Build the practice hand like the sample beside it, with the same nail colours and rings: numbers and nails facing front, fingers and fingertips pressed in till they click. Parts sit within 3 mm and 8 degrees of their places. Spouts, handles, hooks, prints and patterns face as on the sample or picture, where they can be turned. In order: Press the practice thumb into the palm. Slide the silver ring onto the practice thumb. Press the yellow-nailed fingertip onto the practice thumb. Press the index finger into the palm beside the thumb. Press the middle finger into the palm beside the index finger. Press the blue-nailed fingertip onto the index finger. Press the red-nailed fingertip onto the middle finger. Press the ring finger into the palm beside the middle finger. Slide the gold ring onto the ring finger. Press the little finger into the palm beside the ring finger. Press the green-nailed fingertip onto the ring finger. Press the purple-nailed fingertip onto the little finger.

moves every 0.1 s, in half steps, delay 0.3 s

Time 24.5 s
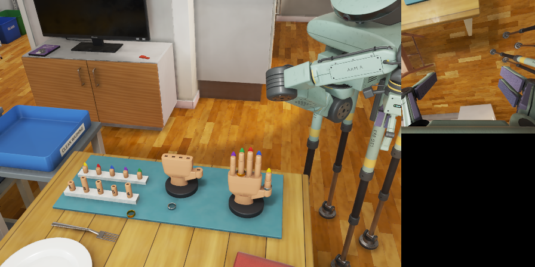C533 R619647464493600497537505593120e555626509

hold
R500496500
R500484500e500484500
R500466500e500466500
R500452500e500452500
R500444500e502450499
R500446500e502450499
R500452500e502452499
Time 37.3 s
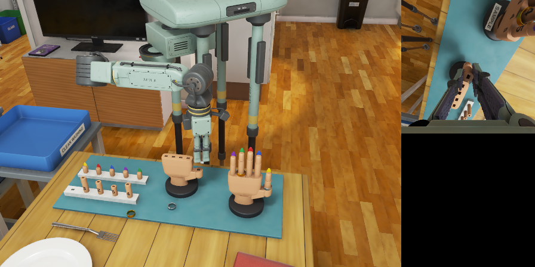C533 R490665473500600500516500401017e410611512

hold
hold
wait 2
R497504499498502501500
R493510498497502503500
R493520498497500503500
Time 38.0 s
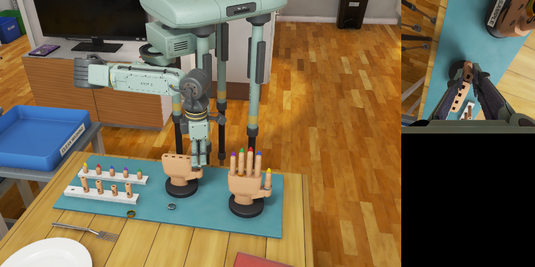C533 R489667473500600500516500401017e408613513

R497524499
R500518500
hold
hold
hold
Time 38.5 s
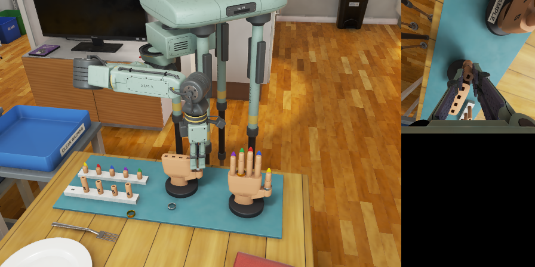C533 R488671473498600498516498401017e407614513

hold
R500508500e501494502
R500518500e498500501
R500524500
R500524500
R498524501
hold
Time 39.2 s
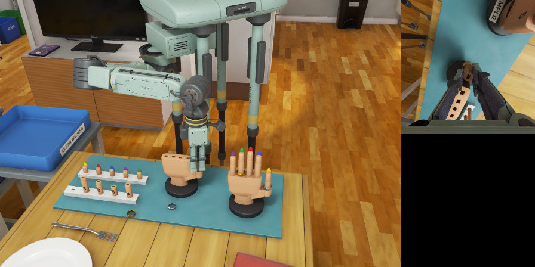C533 R488673473498600498516498401017e407614513

hold
R498512501
R498500501501500502511
R500498500
R500498500
hold
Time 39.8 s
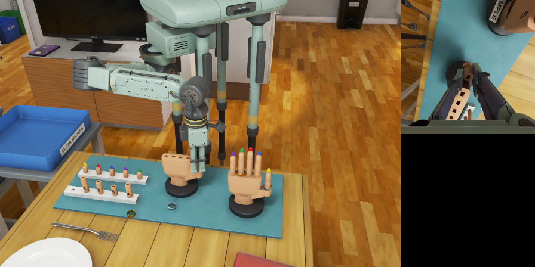C533 R488673473499600498516498401017e407614512

hold
hold
R500486500
R500470500
R500450500
R501442497500502500513
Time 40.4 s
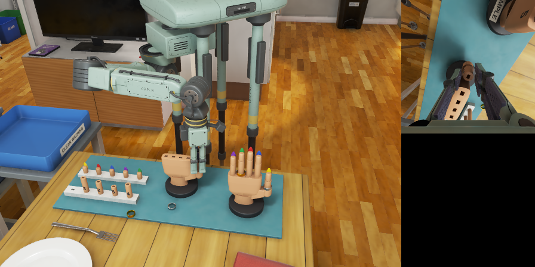C533 R488673473498600498516498401028e407614512

R504456482e513480502
R506482462500502500500e520492491
R505514435502504499500e526512478
R499540418502506499500
R479562420501506497500
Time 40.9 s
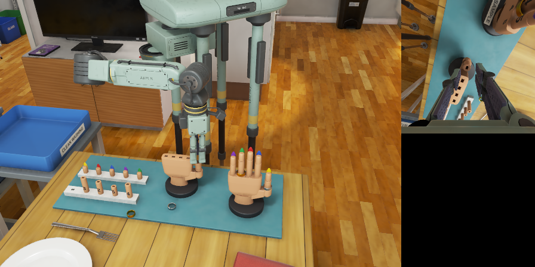C533 R488662472498600498515498401034e409610514

R458572434499506498500
R433580458499508498500e461542505
R418582482500508500500e443536519
R418576501500506500500e439532525
R433566508499504498500e447528524
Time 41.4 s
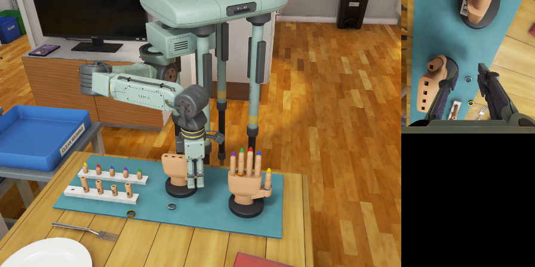C533 R485672454499600500510500401041e413617508

R462548507e467522515
R484530503500502500500
R496516501
R498510501
hold
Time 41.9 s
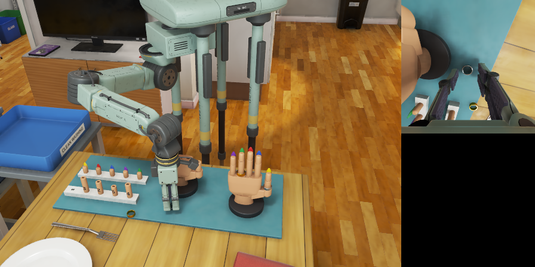C533 R468690453500600500506500400041e400625513

hold
R500500500
hold
hold
R502508499500500500496
R504516501
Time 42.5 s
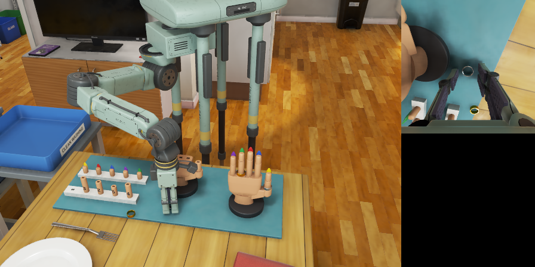C533 R467693453500600500505500400041e400627513

R503518501
R503512501
hold
R500512500500500500494
hold
hold
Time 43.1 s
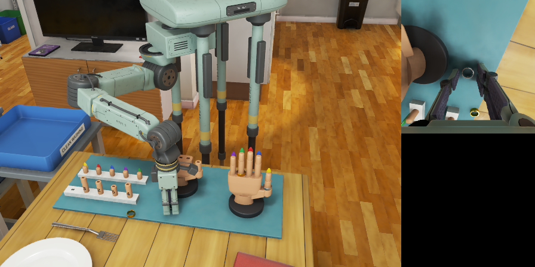C533 R467694453500600500505500400037e400628512

hold
R502512499500500500490
R502512499500500500490
R502512499500500500490
R500512500500500500490
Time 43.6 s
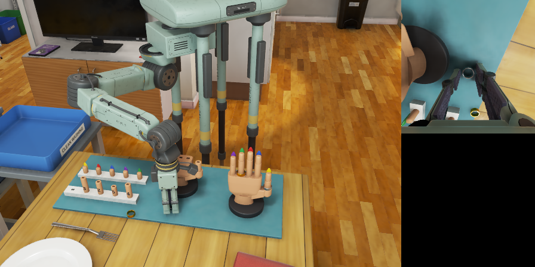C533 R467694453500600500505500400032e400628512

R500512500500500500490
R500512500500500500490
hold
hold
hold
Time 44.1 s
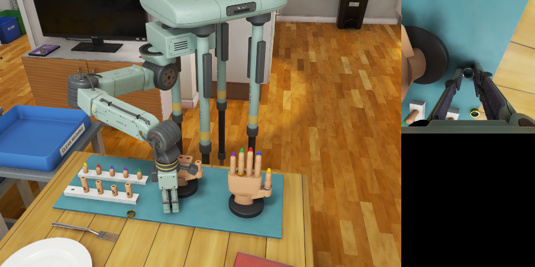C533 R468694453500600500505500400023e400628512

hold
R500496500
R500478500
R504440501500498500500e508468504
R508408504e513452506
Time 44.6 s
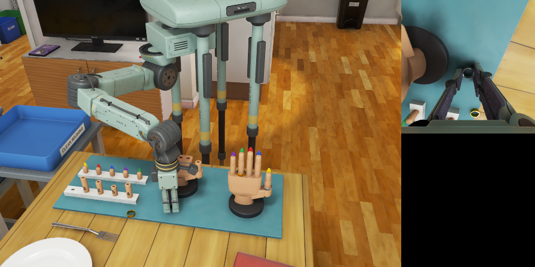C533 R468694453500600500505500400023e400628512

R515388506500496500500e517446507
R520384510500494500500e523446505
R530380515500494500500e532444502
R538386519501496502500e535448503
R546390524501494502500e540448501
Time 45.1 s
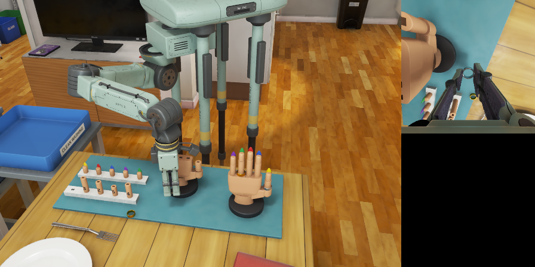C533 R470675454500600500507500400023e401620514

R555394530500494500500e545448502
R561410536500496500500e544460498
R563428542502496499500e542486486
R557466542502496499500e530502483
R543506538500496500500e513508489
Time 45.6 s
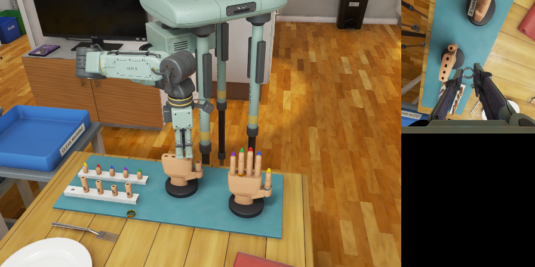C533 R481646460500600499512499401023e410606515

R524550534
R508582531500496500500
R490602520502496499500
R479600513
R482574508e469532502
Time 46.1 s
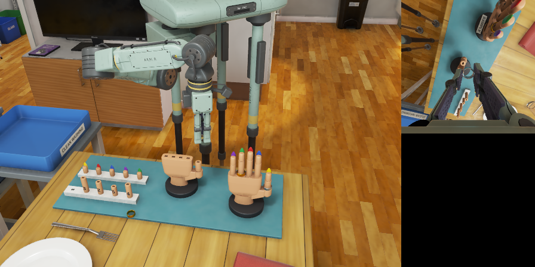C533 R492645470499600499515499401023e416605512

R489544504e480514505
R494520502
R496508499
R497504499
hold
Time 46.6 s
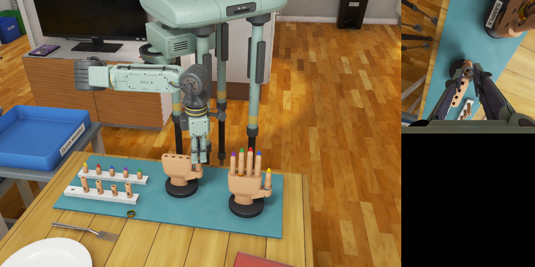C533 R489664473500600500517500401023e408614512

hold
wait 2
R505500502499498498500
R508502504
R503506503
R498510501
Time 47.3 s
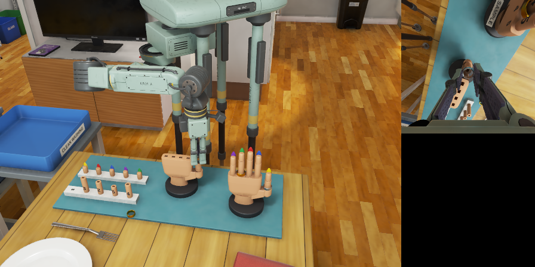C533 R488665473500600500517500401023e408615512

R497510499
R500508500
hold
hold
R500500500
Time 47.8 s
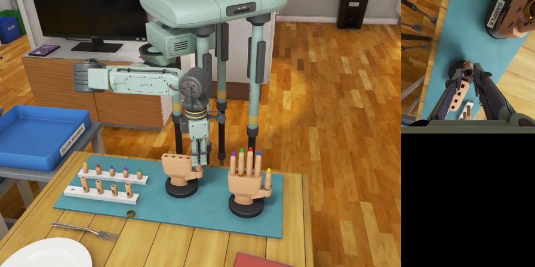C533 R489667473500600500518500402023e407616511

R500496500
R500492500
R500492500
hold
R500498500
hold
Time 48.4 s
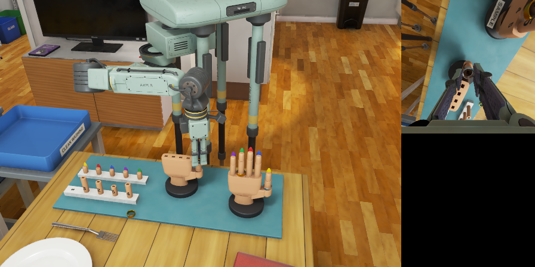C533 R489666473501600500518500402023e407616511

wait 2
R500502500502500499500
R500504500
R498508501
R496508499
R496510499
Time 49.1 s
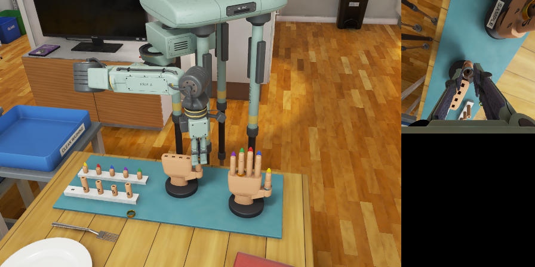C533 R489666473501600500518500402023e407616511

R500508500
hold
hold
hold
R500508500
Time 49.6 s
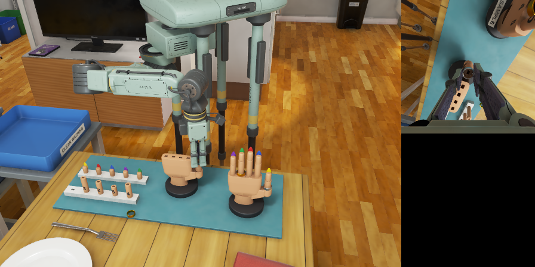C533 R488668473501600501518500402023e407617511

R500518500
R500528500
R500528500
R500524500
R500518500
hold
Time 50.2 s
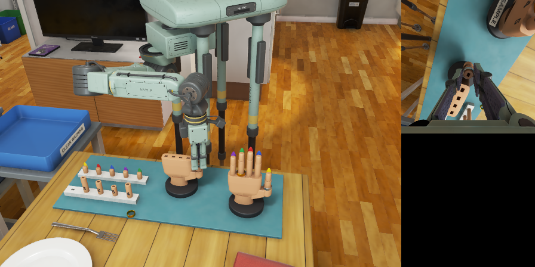C533 R489671473501600501518500402023e407618511

hold
hold
R500502500500500500510
hold
hold
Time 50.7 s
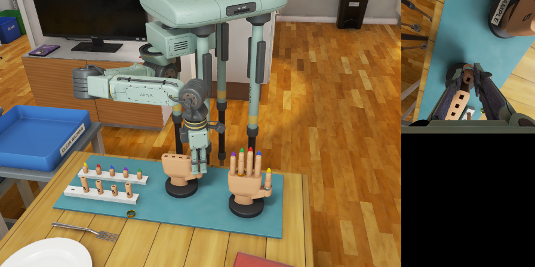C533 R489674473501600501518500402023e406620510

hold
hold
hold
R500482500
R500462500
R496438501499500498500e500470513
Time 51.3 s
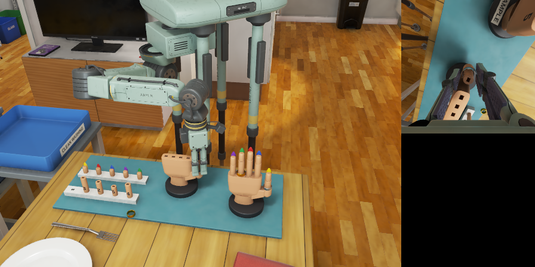C533 R489675473501600501518500402033e406620510

R486426503501500496495e492466520
R454432507501502491500
R419450515501504485500
R389474521502504480500
R373490524503504478500
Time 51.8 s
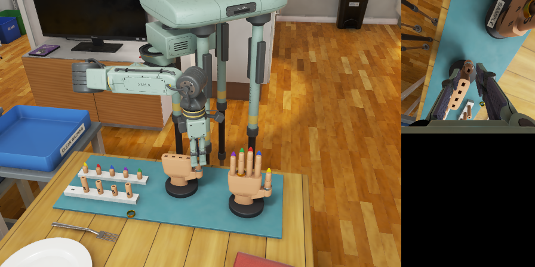C533 R488664473502600500518500402033e406615513

R365504525502504476500
R366512527504506473500
R367520526504506473500e418578606
R371524525504504473500e434578605
R374528526504504473500
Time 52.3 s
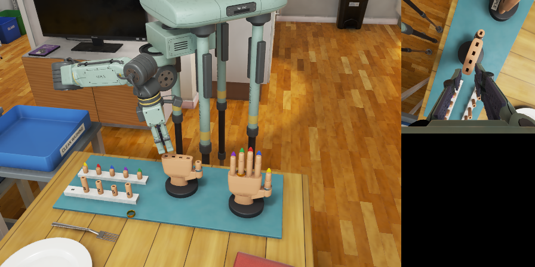C533 R460657479520598501514498401028e381624532

R374530526505504473500e463574591
R369536526505504473500e470548597
R374538526504504475500e481536587
R376544526504504475500e487524574
R378546525505504477500e493522560
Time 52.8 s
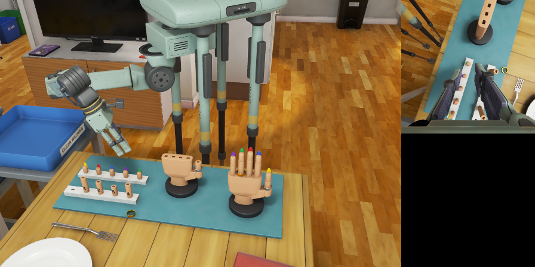C533 R427663486544590501509497400028e365645559

R386554524504504480500e495510548
R404556522503504484500e498508537
R439560514502502489500e500518519
R474556509502500493500e501524510
R503548503e502522506
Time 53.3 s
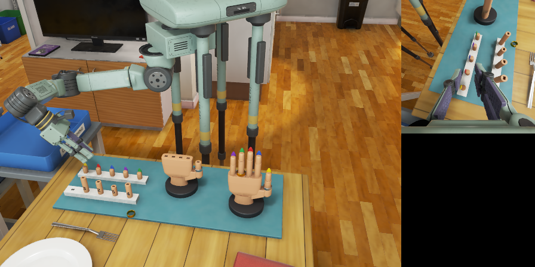C533 R395674493563578502505499400028e362652578

R513538502e502522506
R511524501
R504512501
hold
R502500499
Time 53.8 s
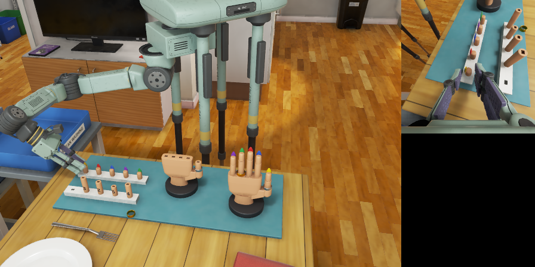C533 R389687495568574503504500400028e362657581

hold
hold
R506502500500500500472
R513504500
R510502499
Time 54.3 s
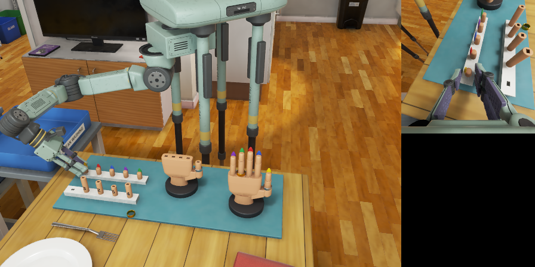C533 R389689495567574503504500400028e362659581

R506502500
hold
hold
hold
hold
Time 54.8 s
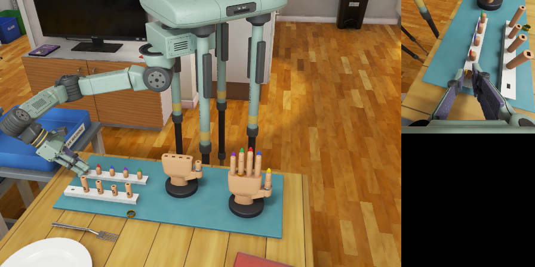C533 R391689495567574502504500400016e362659582

R503488501
R506468500
R516434497
R531410492e497452484
R556404485e498446482
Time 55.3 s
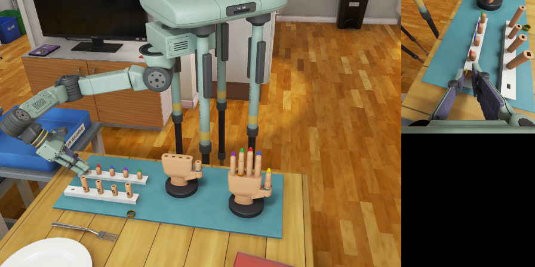C533 R391688495567574503504500400015e362659581

R580408481
R598422477
R605438474
R615448471
R615456471e510464450
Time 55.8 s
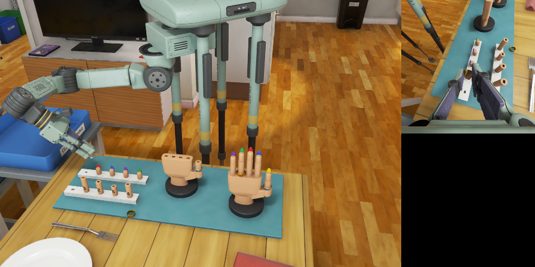C533 R402668492567574503504500400015e362648577

R619464472
R621470471
R623478471
R621482469
R621488471e530468433
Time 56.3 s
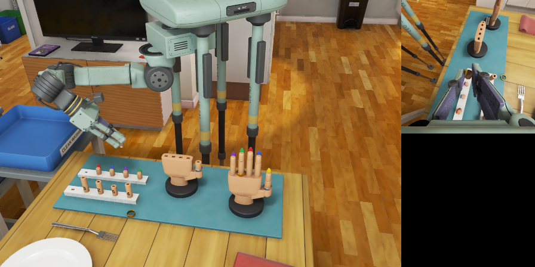C533 R431654485567574503504500400015e364638565

R625494470
R625504470
R619514472
R600524478
R577534484
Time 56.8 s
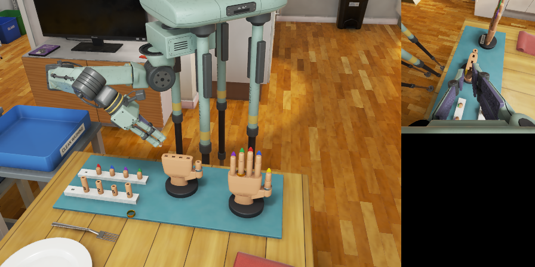C533 R462650478567574503505500400015e371630546

R544536491e516500478
R520534495e506502492
R506522498e500502500
R502512499e498506501
R500504500e500502500
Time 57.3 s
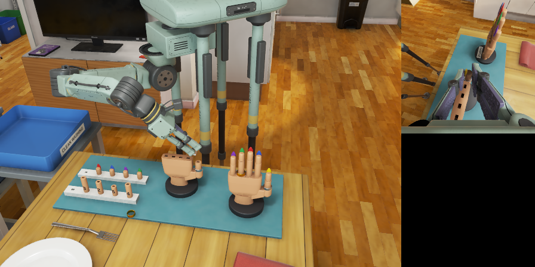C533 R485656473567574503505500400015e380629532

Re500500500
hold
hold
hold
R501504504494502496500
R502510506489502491500
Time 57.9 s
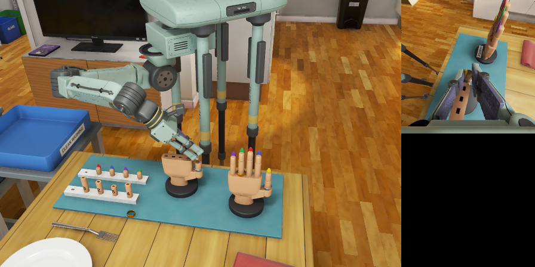C533 R486659473567574503504500400015e380629532

R502518506
R501522502
R500516500
hold
hold
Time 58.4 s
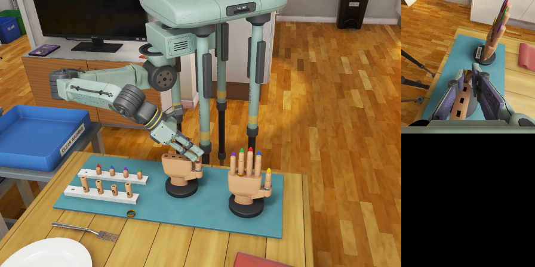C533 R487662474570571498503495400015e377632535

R500512500
R500520500
R498522501
R498522501
R498520501501500502500
hold
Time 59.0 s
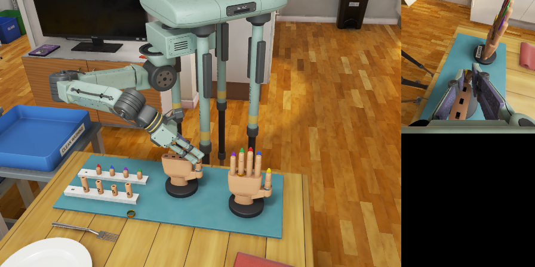C533 R487664474570571498503494400015e377634535

R500520500
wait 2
R500510500
R500502500501498504511
R500500500
hold
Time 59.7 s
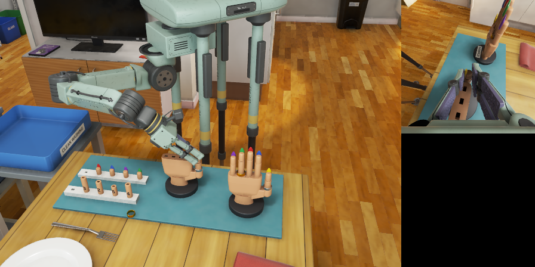C533 R486664474571570497503493400015e376635535

hold
hold
hold
R494486500
R483470500494498502500
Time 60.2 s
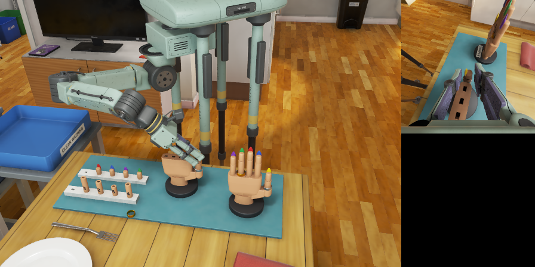C533 R487664474570571498504494400027e377635535

R463462496468480505500
R447464493439460508500
R432476492422446518500e472522541
R428490493417442529500e473514545
R428502493419440542500
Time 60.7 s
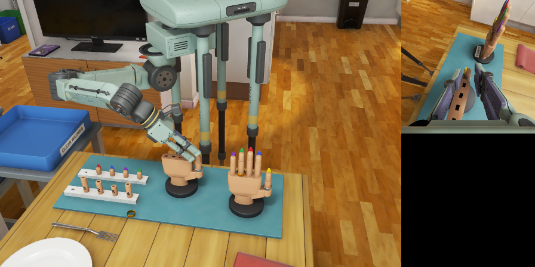C533 R483660473569572496509486401027e376634537

R430508492425442553500
R436510492437442562500
R439512494444442572500e500452517
R440514493455442579500e508434510
R441516495466442586500e516422503
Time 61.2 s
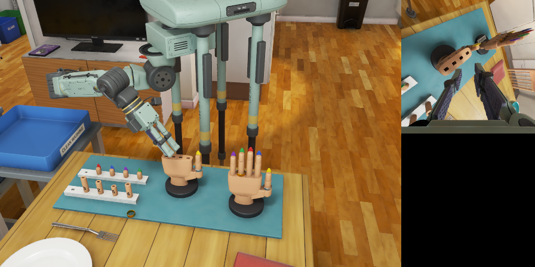C533 R465657471554580475561442447027e370637546

R444516496480442589500e528420488
R444516496491444590500e535428478
R442518497503442590500e537456460
R442518497515442588500
R444520496529442583500
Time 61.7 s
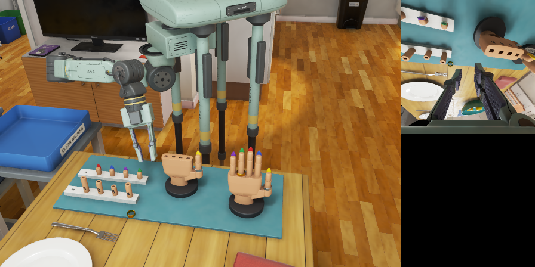C533 R450661470510591461599492507027e373622548

R442522497539438582500
R442524497550438572500
R437528496560436564500e535470473
R435534497569436553500e526482478
R435540497574436542500e517496482
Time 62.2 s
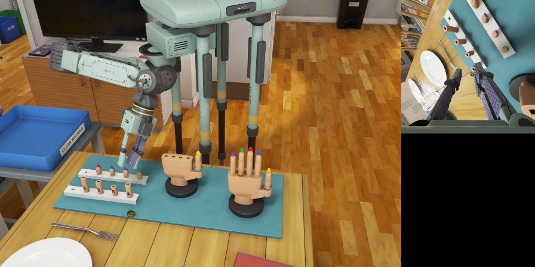C533 R435665469461586467562551560027e383610539

R442552497569442529500e507514483
R450560496559452518500e499522485
R468552498535472509500
R480538498
R491520499
